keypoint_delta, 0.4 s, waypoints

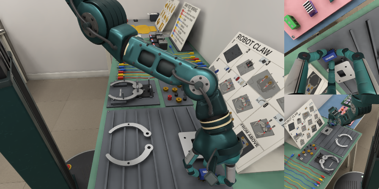R 155 415 233, 0 100 0, -55 0 83, 32, tips 0 -24 153, 21 12 153, -21 12 153. Base. Camera 446, -1 58 81, 100 2 0

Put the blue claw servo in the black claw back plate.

R500500500493500510506500490t500506500i495497500m505497500 B500500500
